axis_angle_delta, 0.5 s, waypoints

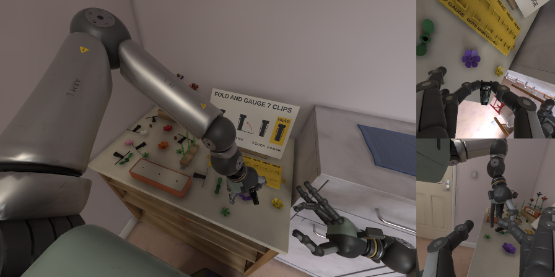R 367 -131 956, -10 99 10, 97 8 21, 43, tips 0 -31 145, 23 100 131, 0 30 146, -23 100 131. L 443 5 904, 31 -35 -88, 40 -80 46, 15, tips 0 18 144, 23 -77 145, 0 -15 146, -23 -77 145. Base. Head 23 44. Camera 129 32 1417, 66 28 -70, 39 -92 0

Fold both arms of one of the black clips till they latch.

right position: 0.0 -0.1 0.0; rotation: 0.87 0.02 0.48 0.1; gripper: 4.4; thumb: 0.0 0.0 0.0; index: 0.0 0.2 -0.2; middle: 0.0 0.0 0.0; ring: 0.0 0.2 -0.2
left position: 10.9 -3.5 -3.8; rotation: 0.64 -0.14 -0.75 28.4; gripper: 0.1; thumb: 0.0 -2.2 -1.1; index: 0.0 0.0 0.0; middle: 0.0 3.4 -1.9; ring: 0.0 0.0 0.0
base: 0.0 0.0 0.0
